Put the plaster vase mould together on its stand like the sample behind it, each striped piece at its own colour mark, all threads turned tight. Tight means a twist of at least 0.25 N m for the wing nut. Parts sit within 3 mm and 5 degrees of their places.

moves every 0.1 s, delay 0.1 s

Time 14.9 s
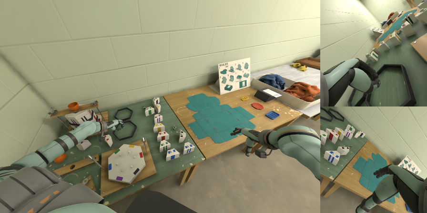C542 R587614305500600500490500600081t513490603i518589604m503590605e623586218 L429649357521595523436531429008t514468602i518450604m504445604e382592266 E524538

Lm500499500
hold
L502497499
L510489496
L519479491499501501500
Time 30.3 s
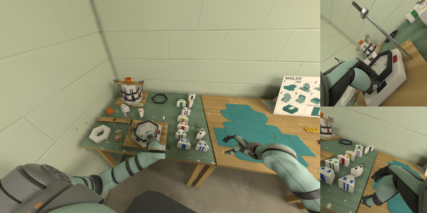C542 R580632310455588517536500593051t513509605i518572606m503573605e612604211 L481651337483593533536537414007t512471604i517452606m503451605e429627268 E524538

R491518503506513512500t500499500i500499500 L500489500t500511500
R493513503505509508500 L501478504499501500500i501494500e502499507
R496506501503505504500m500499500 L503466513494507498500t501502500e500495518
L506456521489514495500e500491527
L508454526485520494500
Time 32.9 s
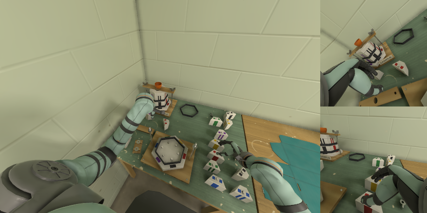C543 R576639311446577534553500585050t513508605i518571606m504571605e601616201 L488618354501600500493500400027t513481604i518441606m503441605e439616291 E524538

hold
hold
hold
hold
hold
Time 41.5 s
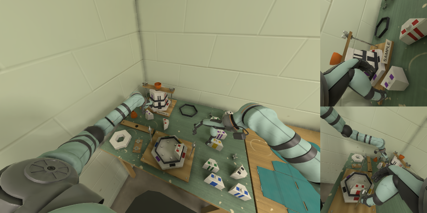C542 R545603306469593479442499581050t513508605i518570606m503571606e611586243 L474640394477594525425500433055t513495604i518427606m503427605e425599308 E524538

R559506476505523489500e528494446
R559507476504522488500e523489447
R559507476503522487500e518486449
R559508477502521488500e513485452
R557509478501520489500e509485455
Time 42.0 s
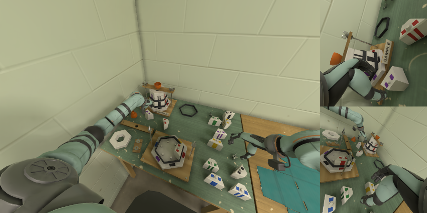C542 R578607293485599498481499598050t513508605i518570606m503571606e626581213 L474639394477594525425500433055t513495604i518427606m503427605e425599308 E524538

R550512480500516491500e504489463
R541515484500512492500
R525518490500509494500
R512517495499506496500
R504510498499503498500
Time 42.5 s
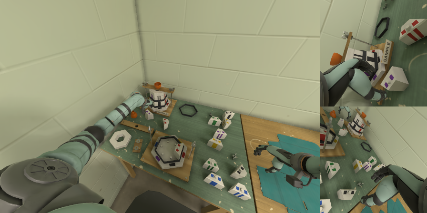C542 R599615286499600501505500600050t513508605i518570606m503571606e628577194 L474639394477594525425500433055t513495604i518427606m503427605e425599309 E524538

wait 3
R500499499
hold
hold
L500498499
hold
hold
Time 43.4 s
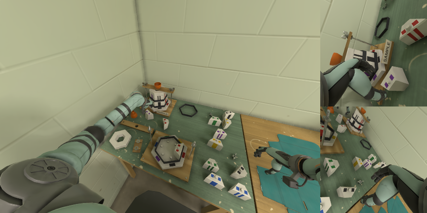C542 R600617285500600500507500600050t513508605i518570606m503571606e627578194 L474639394477594525426500433055t513495604i518427606m503427605e425599308 E524538

L500506499
L500514499500501500500
L499515499
L499511499
L500506499
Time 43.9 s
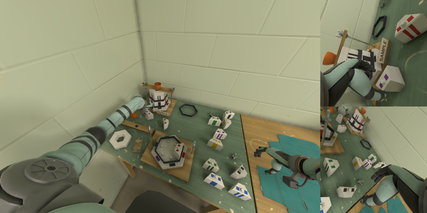C542 R600617285500600500507500600050t513508605i518570606m503571606e627578194 L474645394477594525425499434055t513495604i518427606m503427605e426600308 E524538

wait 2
L499498499
Lt500496500i500502500m500503500
L500502499t500493500i500504500m500505500
L500506499
L500510499t500495500i500504500m500505500
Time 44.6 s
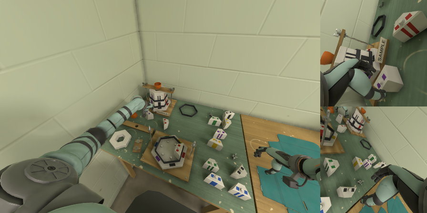C542 R600617285500600500507500600050t513508605i518570606m503571606e627578194 L474647394477594525425500434050t513491604i518429606m503429605e427601307 E524538

L499511499t500496500i500505500m500505500
L498509500501500500500t500496500i500505500m500505500
L499505500t500496500i500505500m500505500
L500502499t500496500i500506500m500505500
Li500506500m500505500
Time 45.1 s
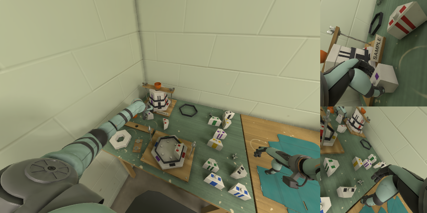C542 R600617285500600500507500600050t513508605i518570606m503571606e627578194 L474653394477594526425500434036t513485604i518436606m503437605e428602307 E524538

Lt500502500i500506500m501500500
Lt501492499i500506499m501503499
L499499499t501482496i499510497m500505498
Lt502473493i499514496m500508498
Lt503475493i499514496m500508498
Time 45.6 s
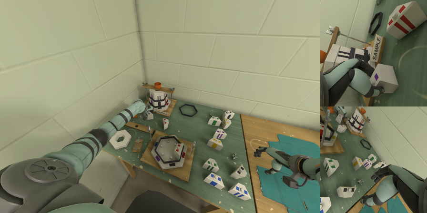C542 R600617285500600500507500600050t513508605i518570606m503571606e627578194 L474653394477594526425500434031t512484604i518440605m503439605e429602307 E524538

L499496499t503475493i500516495m500509497
L500485498500500499500
L501470495499500499500
L504456484497501498500
L508448471496501496500
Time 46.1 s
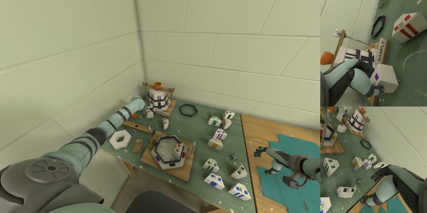C543 R600617285500600500507500600050t513508605i518570606m503571606e627578193 L475647393478594525425500434030t513483604i518441605m503440605e426601307 E524538

L511449461495502495500
L514452456494502495500
L515455453494502495500
L515457452493503495500
L516457451492503494500
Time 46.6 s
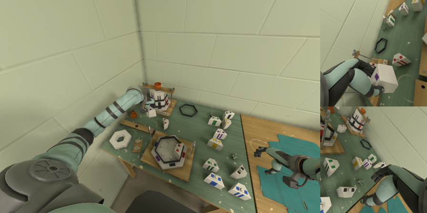C542 R600617285500600500507500600050t513508605i518570606m503571606e627578194 L482619370488598516422501437030t513483604i518441605m503440605e415598305 E524538

L516456451492502494500
L515456452493502495500e495481509
L515458453493503495500
L514462457494502496500
L512468463495501497500
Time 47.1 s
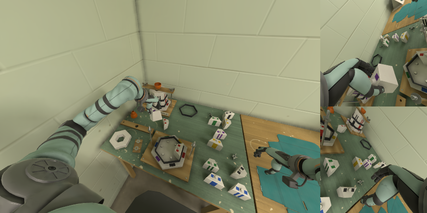C542 R600618285500600500507500600050t513508605i518570606m503571606e627578194 L491597344497600505420501441030t513483604i518441605m503440605e411588309 E524538

L509475472496501498500
L506482480
L502490489499501499500
hold
hold
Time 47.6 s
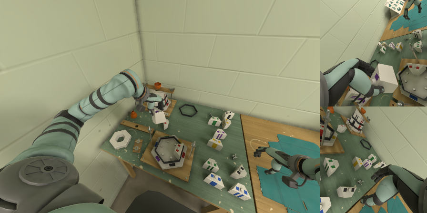C542 R600618286500600500507500600050t513508605i518570606m503571606e627578194 L494587332500600501419500442030t513483604i518441605m503440605e410578313 E524538

hold
hold
L500498499 B500500494
B500500484
B500500472
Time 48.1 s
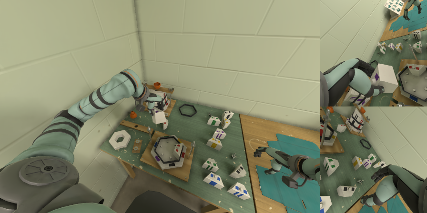C542 R600618285500600500507500600050t513508605i518570606m503571606e627578195 L495587332500600500419500442030t513483604i518441605m503440605e410578312 E524538

B501500462
B501500452
B500500443
B500500436
B501501431
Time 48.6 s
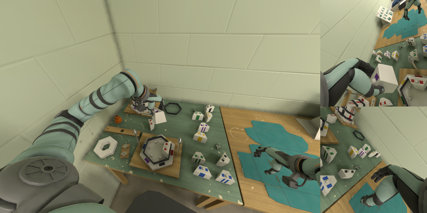C542 R600618285500600500507500600050t513508605i518570606m503571606e628578197 L495588332500600500419500442030t513483604i518441605m503440605e408578311 E524538

B501501427
B500500424
B500500424
B501500425
B501500428
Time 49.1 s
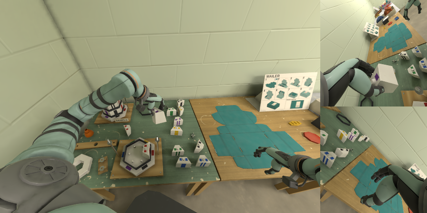C542 R600618285500600500507500600050t513508605i518570606m503571606e628578198 L495587332500600500419500442030t513483604i518441605m503440605e408578310 E524538

B501500433
B501500440
B500500447
B500500456
B500500466
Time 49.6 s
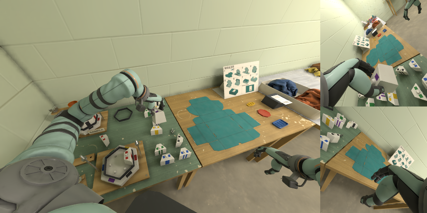C542 R600618285500600500507500600050t513508605i518570606m503571606e627578196 L494587332500600500419500442030t513483604i518441605m503440605e409578311 E524538

B500500477
Lt503474492i498515496m501508498 B500500489
hold
hold
L495489496501506500500 B500500500
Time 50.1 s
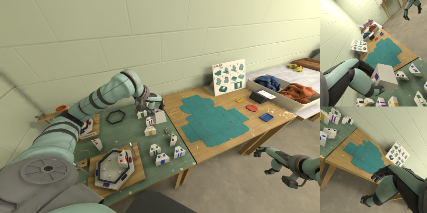C542 R600618285500600500507500600050t513508605i518570606m503571606e627578194 L494587332500600500419500442030t513483604i517440605m504440605e410578313 E524538

L489482491501513501500
L475489481502521501500e479500485
L462499471504528501500e469513471
L458506467505532502500e469519465
L459509468505534502500e474520464
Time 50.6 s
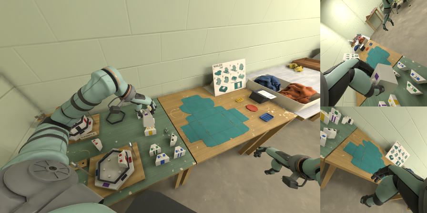C542 R600618285500600500507500600050t513508605i518570606m503571606e627578194 L482584323499600506403501475030t514483604i517440605m504440605e401579306 E524538

L462510470504534501500t501475492e479520464
L465511472504534500500e483518466
L466510473504534500500e485514468
L466510473504534500500e486509470
L466510473504534499500e484502469
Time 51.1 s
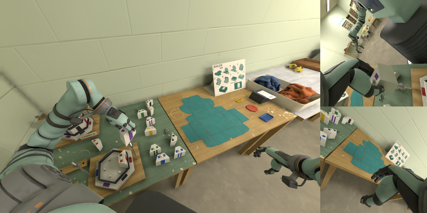C542 R600618286500600500507500600050t513508605i518570606m503571606e627579194 L462591309507599514408501538030t513483604i517440605m504440605e390590287 E524538

L465510473504535498500e478491467
L465511474503535497500e472474465
L465513474503534497500e465449460
L467518475503534497500e469437464
L469525476502534497500e483450476
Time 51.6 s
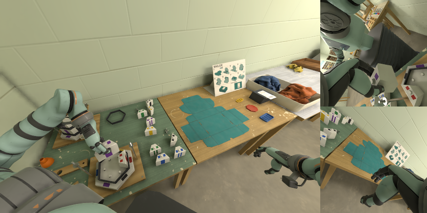C542 R600618286500600500507500600050t513508605i518570606m503571606e628579194 L443598295522597513450500587030t513483604i517440605m504440605e376580266 E524538

L474534480501534496500t500476493e493478486
L480540486501532496500
L487542492500528497500
L494539497500522498500e504513511
L498529499501513499500e504508510
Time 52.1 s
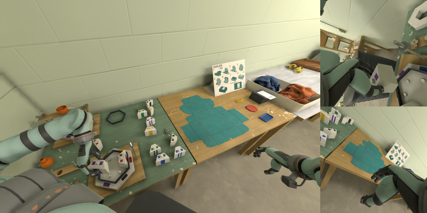C542 R600618286500600500507500600050t513508605i518570606m503571606e627579194 L433620287533594497507501600030t512483604i517440605m504439605e372572260 E524538

L500518499501506499500e503509503
L500508499500503500500
L500502498
hold
L500499499
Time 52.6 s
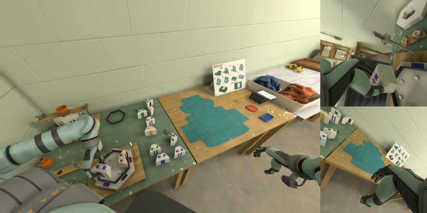C542 R600618286500600500507500600050t513508605i518570606m503571606e627579194 L433627287534594494517501599030t512483604i517440605m504439605e374575263 E524538

hold
hold
L500507499502500500500
L500517499503500500500
L500520498
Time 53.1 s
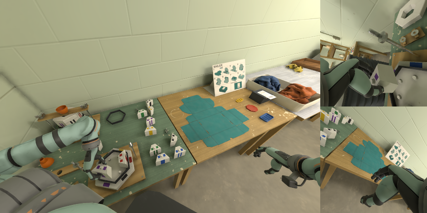C542 R600618286500600500507500600050t513508605i518570606m503571606e627579194 L433631287534594495516499599030t512483604i517440605m504439605e374577262 E524538

L500519498501499500500
L501515499
L500510499501500500500
L500507499
L500507498
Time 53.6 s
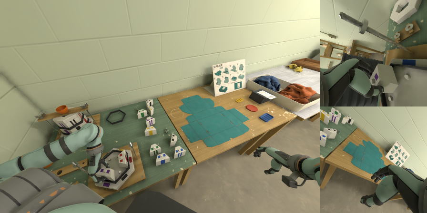C542 R600618286500600500507500600050t513508605i518570606m503571606e627579194 L433640287534594497516497599030t512483604i517440605m504439605e377585259 E524538

L500507498e504510495
L499506499
L499503499
hold
hold
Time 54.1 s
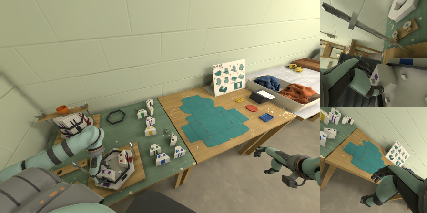C542 R600618286500600500507500600050t513508605i518570606m503571606e627579195 L432643287534594497516497599030t512483604i516440605m504439605e378589257 E524538

E492502
E470506
E438513
E405519
E380524
E366527
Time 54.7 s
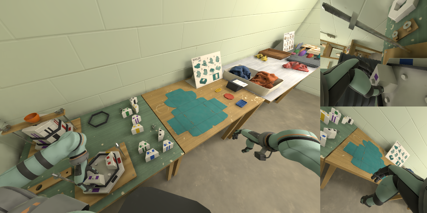C545 R584616307500600500485500599050t513508605i518570606m503571606e631577224 L420642271534594505494497600030t512483604i516440605m504439605e374588230 E511541

E367527
E383524
E411519
E446511
hold
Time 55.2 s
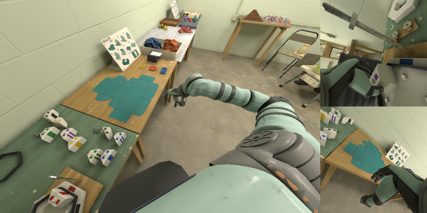C553 R514613343500600500427500568050t513508605i518570606m503571606e602574306 L408639213523594525433497575030t512483604i516440605m504439605e397584152 E473549

hold
hold
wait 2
Lt503475493i501516496m499508498
R501499498500499500500t500498500i500503500m500502500 Lt502481495i501512497m500506498
R507502492499493501500 Lt500493499i500504499m500502499
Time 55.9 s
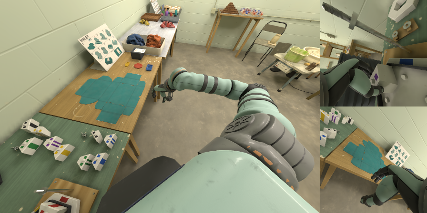C553 R504613344500600500421500562050t513508605i518570606m503571606e595574315 L410638205521594527427497568030t512483604i517440605m503439605e404584143 E467550

R514506484498486501500 L501499499t500501500i499500500m501500500
R520509477497478502500 L501498499t500501500i499499500m501499500
R523512474495471502500 L501497500t500501500i499498500m500498500
R523512475494468501500e517487487 L500487501500499500500t500501500i500497500m500497500
R521511476494467501500e509496491 L496476503500497500500t500505500i500495500m500495500
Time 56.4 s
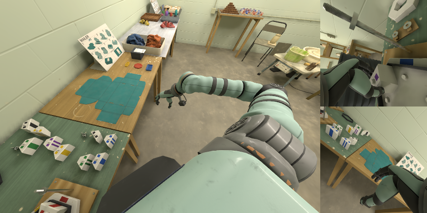C553 R511617334499600495405500533054t513506605i518573606m503573606e604568309 L410638205521594527427497568035t512485604i516438606m504438605e403584144 E467550

R520511477493466501500e504502495 L484470512499486501500t500508500i501492500m500492500
R519510477493466500500 L472470523497475501500t501506500m500494500
R518510477493465498500 L465477528496470501500
R518510478493465497500 L462485530496468501500
R519510477494466497500 L464491529496466501500e490504514
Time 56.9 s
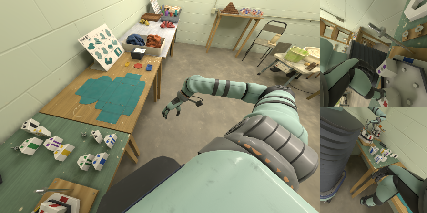C553 R522624321505599484405500469054t513506605i518573606m503573606e605568307 L399624214510596528409498541050t512492605i517430606m504430605e395575146 E467550

R519511476495466496500 L467493528496466501500e492507514
R520511474495466495500 L470493528496467500500e492506513
R521511474496467495500 L472493529496467500500
R520511475497470495500 L476494531496466499500
R519509477498475495500 L480494534497466499500
